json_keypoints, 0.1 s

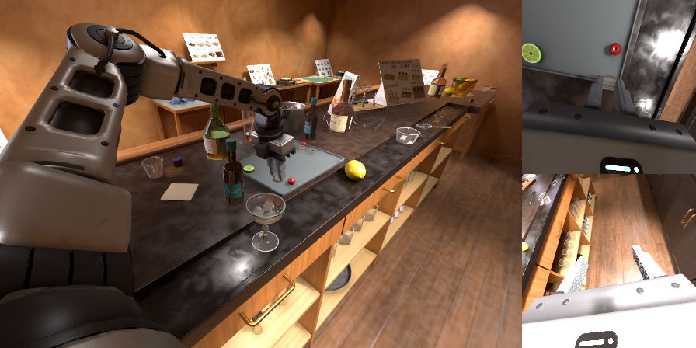R 530 -232 246, 84 12 -53, 14 -99 0, 76. L 507 448 68, 25 0 -97, 0 -100 0, 20. Base. Head 48 30. Camera 101 67 383, 58 64 -50, 74 -67 0
{"right": {"points": [429.3, -246.2, 310.0, 523.6, -184.6, 246.4, 536.7, -280.1, 246.3]}, "left": {"points": [476.9, 448.3, 184.2, 506.8, 427.9, 68.0, 507.0, 468.3, 67.9]}, "base": [0.0, 0.0, 0.000], "head": [0.837, 0.523]}

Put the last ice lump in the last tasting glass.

{"right": {"points": [429.1, -246.1, 310.3, 523.4, -184.5, 246.7, 536.5, -280.0, 246.7]}, "left": {"points": [467.8, 446.8, 229.2, 498.6, 429.5, 113.0, 496.8, 466.9, 112.9]}, "head": [0.834, 0.523]}
